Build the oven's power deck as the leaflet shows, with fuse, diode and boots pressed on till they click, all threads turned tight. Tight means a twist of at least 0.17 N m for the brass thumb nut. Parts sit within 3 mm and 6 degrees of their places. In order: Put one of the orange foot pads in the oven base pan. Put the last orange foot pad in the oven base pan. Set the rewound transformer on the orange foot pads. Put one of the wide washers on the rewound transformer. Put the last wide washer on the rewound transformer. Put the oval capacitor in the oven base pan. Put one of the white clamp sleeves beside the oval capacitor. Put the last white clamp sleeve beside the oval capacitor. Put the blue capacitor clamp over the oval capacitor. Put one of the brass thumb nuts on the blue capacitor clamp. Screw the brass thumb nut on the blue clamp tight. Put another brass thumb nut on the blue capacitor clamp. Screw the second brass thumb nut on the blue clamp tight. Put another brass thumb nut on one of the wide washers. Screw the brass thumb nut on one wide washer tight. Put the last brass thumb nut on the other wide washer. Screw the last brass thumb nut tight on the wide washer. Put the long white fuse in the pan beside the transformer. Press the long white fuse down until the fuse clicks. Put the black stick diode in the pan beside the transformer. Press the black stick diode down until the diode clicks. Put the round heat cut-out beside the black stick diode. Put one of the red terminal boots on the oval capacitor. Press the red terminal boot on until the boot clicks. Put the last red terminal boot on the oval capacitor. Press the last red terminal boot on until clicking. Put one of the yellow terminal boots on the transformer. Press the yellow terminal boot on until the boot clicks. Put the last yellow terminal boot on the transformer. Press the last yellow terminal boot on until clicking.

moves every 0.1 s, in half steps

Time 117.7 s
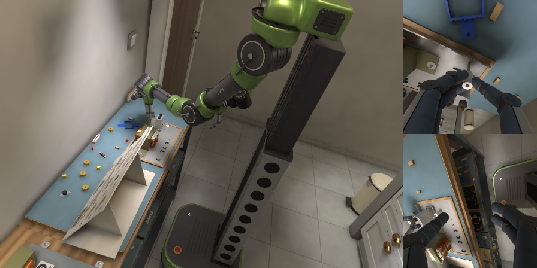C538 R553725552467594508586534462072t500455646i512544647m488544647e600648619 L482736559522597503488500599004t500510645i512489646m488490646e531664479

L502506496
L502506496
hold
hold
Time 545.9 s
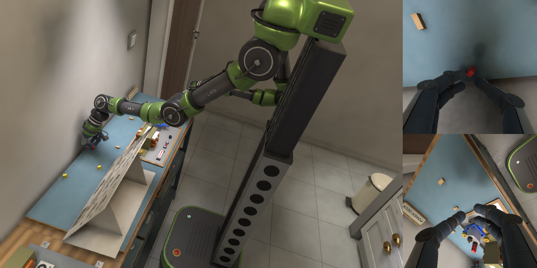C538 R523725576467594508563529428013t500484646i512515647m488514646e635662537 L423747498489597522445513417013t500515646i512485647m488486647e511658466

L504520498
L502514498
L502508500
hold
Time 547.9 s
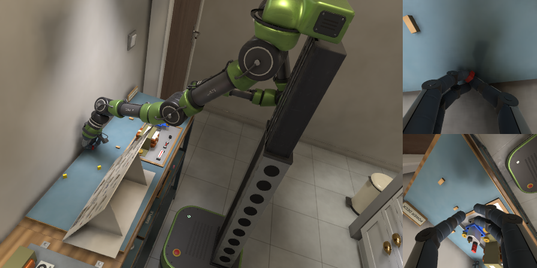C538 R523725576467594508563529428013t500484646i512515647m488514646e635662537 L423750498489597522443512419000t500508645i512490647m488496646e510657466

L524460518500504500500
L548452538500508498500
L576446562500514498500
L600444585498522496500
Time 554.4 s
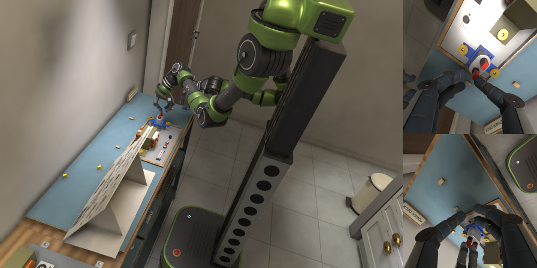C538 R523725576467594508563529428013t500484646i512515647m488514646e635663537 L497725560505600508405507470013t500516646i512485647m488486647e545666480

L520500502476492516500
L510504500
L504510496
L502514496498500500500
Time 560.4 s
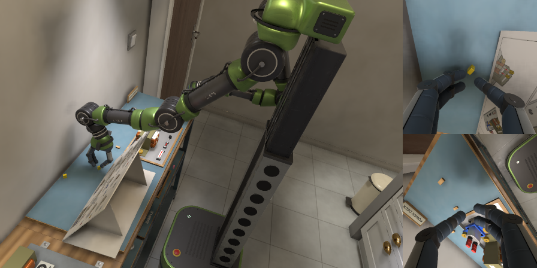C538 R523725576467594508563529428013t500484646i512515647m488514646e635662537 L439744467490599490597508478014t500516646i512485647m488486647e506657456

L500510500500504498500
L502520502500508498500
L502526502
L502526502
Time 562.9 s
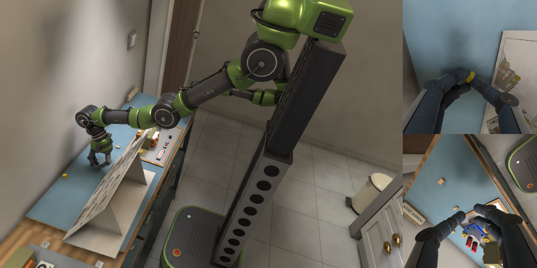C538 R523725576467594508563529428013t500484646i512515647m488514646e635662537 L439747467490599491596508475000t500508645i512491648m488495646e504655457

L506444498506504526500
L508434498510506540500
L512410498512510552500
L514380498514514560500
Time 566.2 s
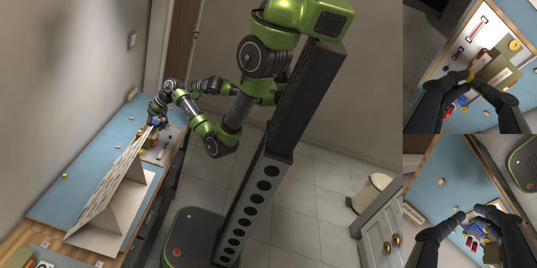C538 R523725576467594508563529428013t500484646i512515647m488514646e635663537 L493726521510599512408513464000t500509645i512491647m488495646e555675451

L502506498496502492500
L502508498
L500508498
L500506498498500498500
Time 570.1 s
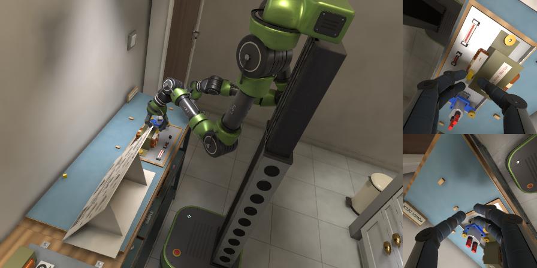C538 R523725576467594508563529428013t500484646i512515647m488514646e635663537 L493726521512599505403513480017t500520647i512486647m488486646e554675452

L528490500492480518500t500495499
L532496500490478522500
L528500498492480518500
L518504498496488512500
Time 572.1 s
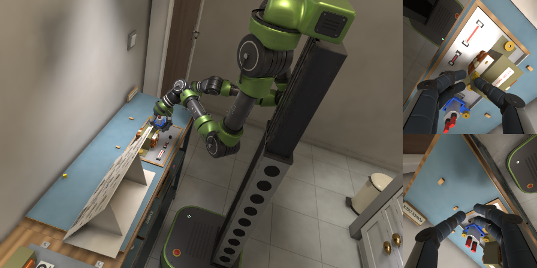C538 R523725576467594508563529428013t500484646i512515647m488514646e635663537 L496727521497600501405498468012t500515645i512486647m488486646e556675451

R490474502498504500500 L512510496
R476466508494514496500 L512502496
R458466512488530492500 L510494496
R436468516480548486500 L508490496
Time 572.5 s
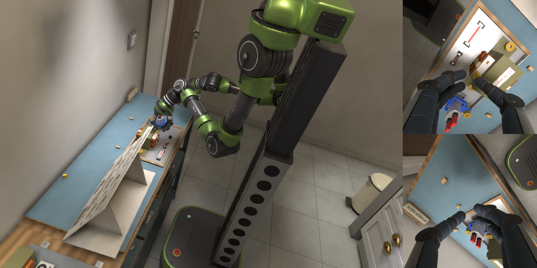C538 R521721577469595508559526424013t500484646i512515647m488514646e632665538 L497726521498600501405499468015t500518647i512486647m488486646e556676451

R416472520476564482500 L506484494t500494499
R402476521474576478500 L504474492t500493498
R396478523476584476500 L504464486500498500500t500492497
R398480521478586474500 L506460468502490506500t500497498
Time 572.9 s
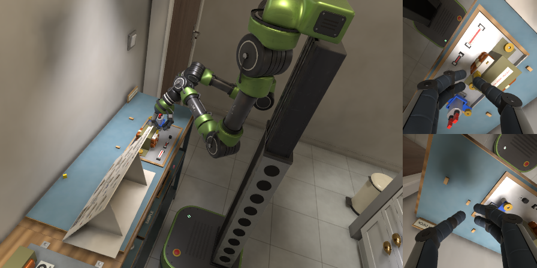C538 R507718580480598505530510405013t500484646i512515647m488514646e608674546 L498723521500600501405500468010t500513646i512486647m488486646e557676451

R404482519482584474500 L508462444504478512500t500502499
R418484518486576476500 L512468414508464522500
R434486514490564478500 L515472392512454528500t500503500
R454490510494548484500 L519478380514450532500
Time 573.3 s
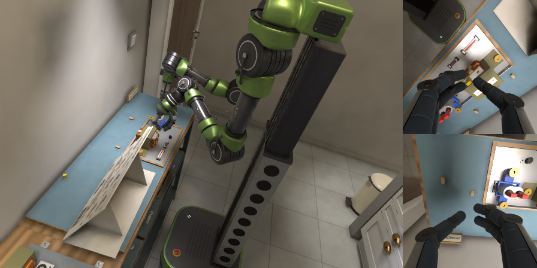C538 R493716583494600501489501401013t500484646i512515647m488514646e579676551 L498718510490599503411493454012t500515645i512486647m488486646e561676442

R470492506496532488500 L519482380516450532500
R484494504498518494500 L517488394516454530500
L512492412516460526500
R498498500500504498500 L508494436512468520500
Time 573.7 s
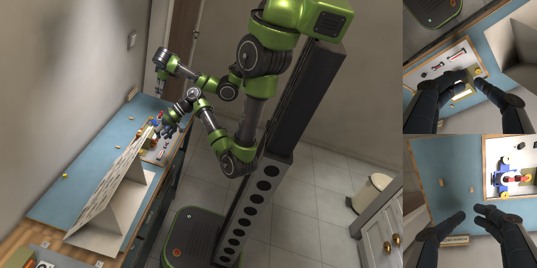C538 R489715584500600500475500403013t500484646i512515647m488514646e569674552 L500716493473596507428485433013t500516645i512486647m488486646e570674427

R500500500 L506496456510478514500
L504498474
hold
hold
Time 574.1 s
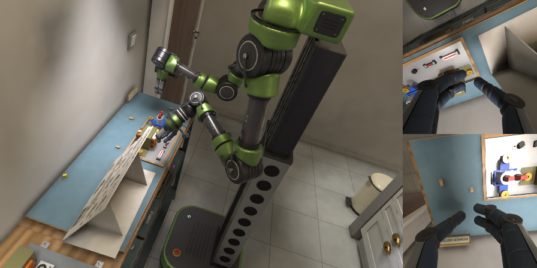C538 R489715584500600500475500403013t500484646i512515647m488514646e568674553 L501715488467594509435484425013t500516645i512486647m488486646e573673421

hold
hold
hold
B501506504
B503516511
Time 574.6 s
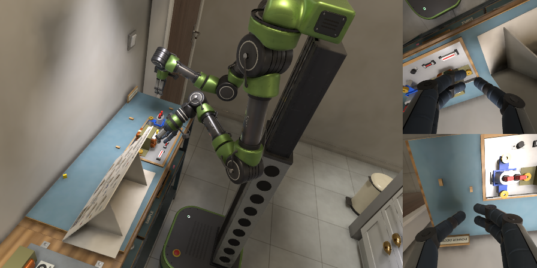C538 R488715583500600500475500403013t500484646i512515647m488514646e568674552 L501715487467594508436484425013t500516645i512486647m488486646e573673421

B504528520
B506539528
B507549535
B508556541
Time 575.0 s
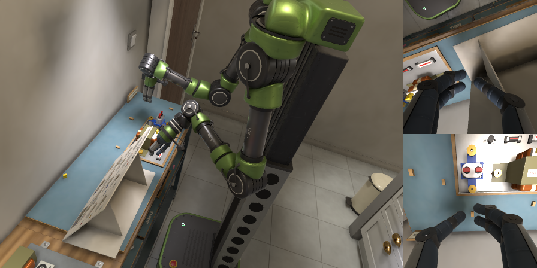C538 R474715557500600500484500401013t500484646i512515647m488514646e558674536 L495715462466594505443484420013t500516645i512486647m488486646e573673405

B508562545
B508565547
B508566548
R504498501 B508565548
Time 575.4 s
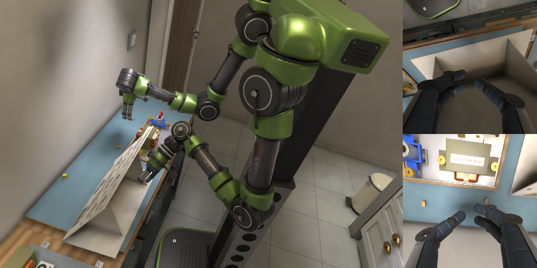C538 R457715515500600500497500400013t500484646i512515647m488514646e543674506 L490715424466594501454484413013t500516645i512486647m488486646e575673379

L504498501 B508562546
B508557541
B507550536
B506541530
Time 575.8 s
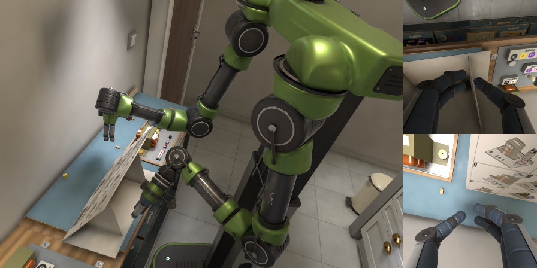C538 R447715477500600501509501400013t500484646i512515647m488514646e533674477 L491715390466594497464484408013t500516645i512486647m488486646e580673354

B505530522
B503518514
B501508506
hold
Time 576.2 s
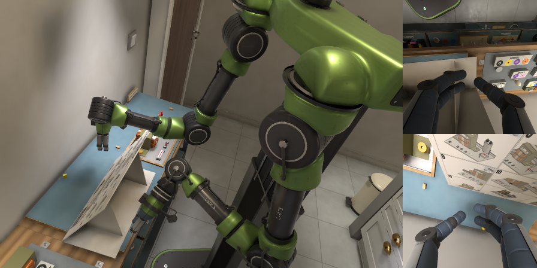C538 R445715466500600500512500401013t500484646i512515647m488514646e531674466 L492715380466594496467484407013t500516645i512486647m488486646e583673346

hold
hold
hold
hold
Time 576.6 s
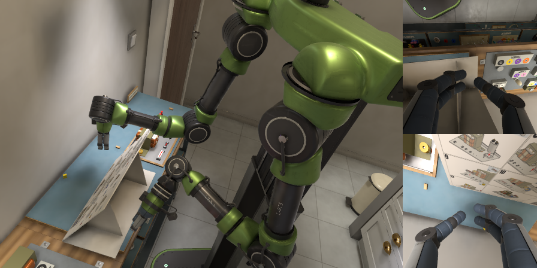C538 R445715467500600500512500401013t500484646i512515647m488514646e530674466 L492715382466594496467484407013t500516645i512486647m488486646e583673346

hold
hold
hold
hold
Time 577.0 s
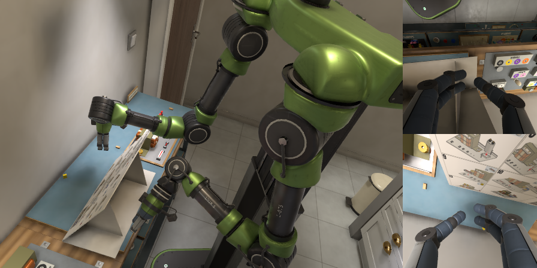C538 R445715466500600500512500401013t500484646i512515647m488514646e530674466 L491715381466594496467484407013t500516645i512486647m488486646e583673346

R491504496499500502500
R476508490499502504500
R454516480495504507500
R434522471494506510500
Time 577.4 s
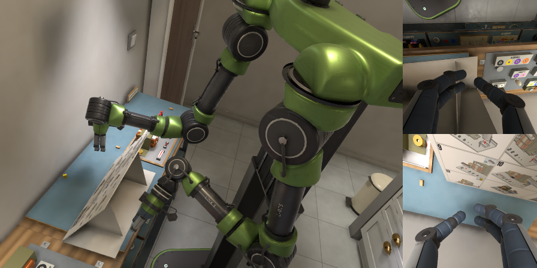C538 R441717465498600499511499401013t500484646i512515647m488514646e528673466 L492715381466594496467484407013t500516645i512486647m488486646e583673346

R410532462490510515500
R392542457489512517500
R381552452485512520500
R381560452485512520500
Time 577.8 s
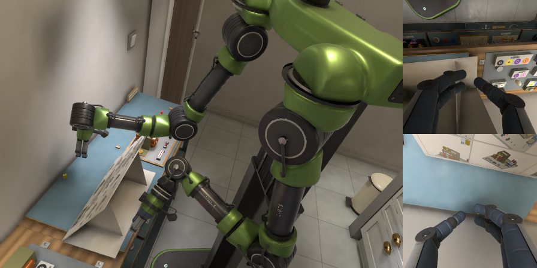C538 R424723458490599493505494400013t500484646i512515647m488514646e517670463 L491715381466594496467484407013t500516645i512486647m488486646e583673346

R393572455485512520500
R410584462488512519500
R438588473490508513500
R464584483
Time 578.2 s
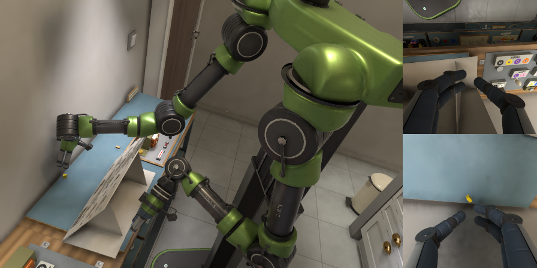C538 R410736452481598488501488401013t500484646i512515647m488514646e505664460 L491715381466594496467484407013t500516645i512486647m488486646e583673346

R485568494
R496550499
R502530501
hold
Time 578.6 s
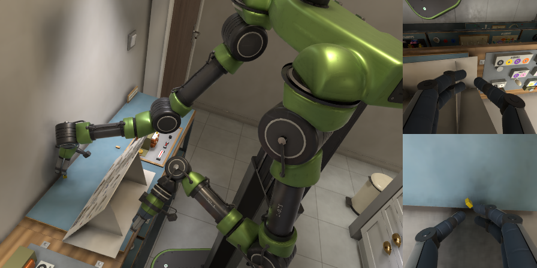C538 R409744452480597487500487401013t500484646i512515647m488514646e501661459 L492715381466594496467484407013t500516645i512486647m488486646e583673346

hold
hold
hold
R503510499
R501520496499498502500
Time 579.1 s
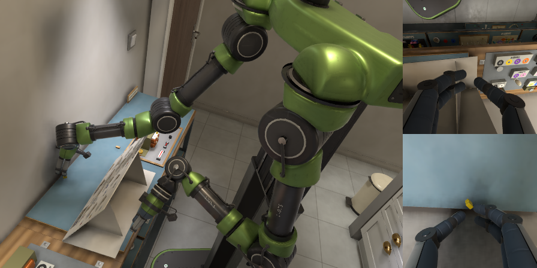C538 R409744452480597487501487401013t500484646i512515647m488514646e501661459 L492715381466594496467484407013t500516645i512486647m488486646e583673346

R500526496
R500524496499496502500
R501518498
R501514498
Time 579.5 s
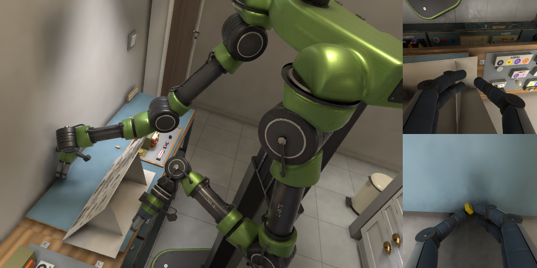C538 R409749451480597487502487401013t500484646i512515647m488514646e499660459 L491715381466594496467484407013t500516645i512486647m488486646e583673346

hold
hold
hold
Rt500505499i500495499m500496500
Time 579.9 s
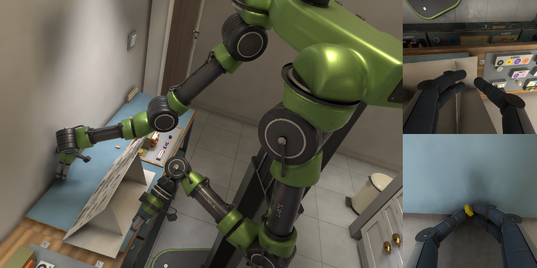C538 R409750451480597487503487401013t500484646i512515647m488514646e498659458 L491715381466594496467484407013t500516645i512486647m488486646e583673346

Rt500506499i500494499m500495500
Rt500506500i500494500
Rt500505500i500495500m500495500
Rt500499500i500498500m500495500
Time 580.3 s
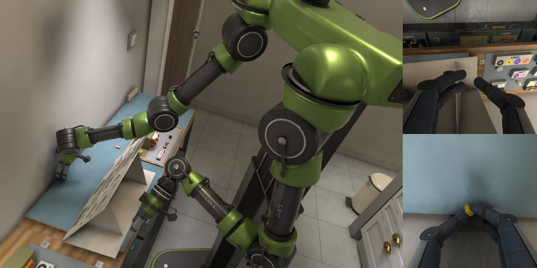C538 R409750451480597487503487401002t500490646i512510647m488509647e498659458 L492715381466594496467484407013t500516645i512486647m488486646e583673346

Rt500499500i500501500m500495500
Rt500503499i500497499m500499499
Rt500507498i500496499m500499499
Rt500506498i500495498
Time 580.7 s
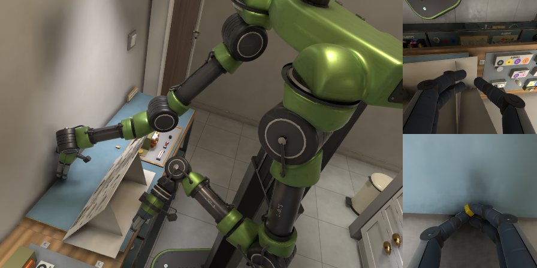C538 R409750451480597487502487401000t500491645i512510647m488506646e498659458 L491715381466594496467484407013t500516645i512486647m488486646e583673346

hold
Ri500494498
Rt500503499
hold
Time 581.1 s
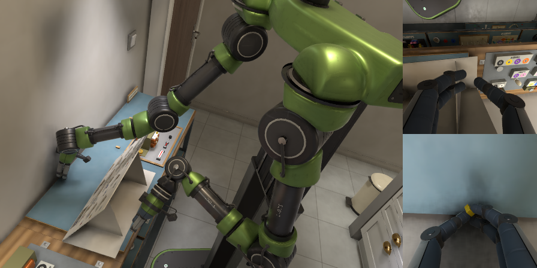C538 R409750451480597487503487401000t500492645i512510647m488505646e498659458 L491715381466594496467484407013t500516645i512486647m488486646e583673346

hold
R502486501
R502468501
R504442501
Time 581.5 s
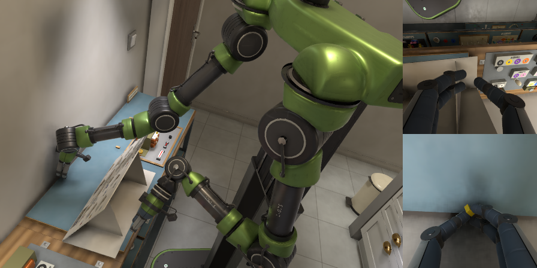C538 R409748451480597487502487401000t500492645i512510647m488505646e499660459 L491715381466594496467484407013t500516645i512486647m488486646e583673346

R507416503
R523390512503494499500
R542372523506488496500
R572372540509480493500
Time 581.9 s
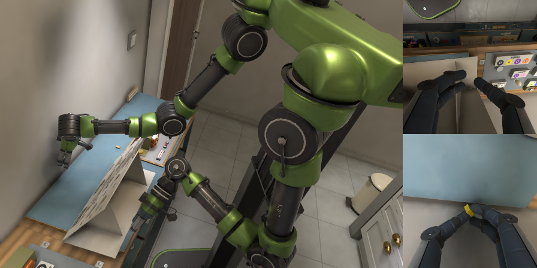C538 R412731453481597488506489401000t500492645i512510647m488505646e506664460 L491715381466594496467484407013t500516645i512486647m488486646e583673346

R599382555513474490500
R622402566515468489500
R634414575516466487500
R641426578514464486500
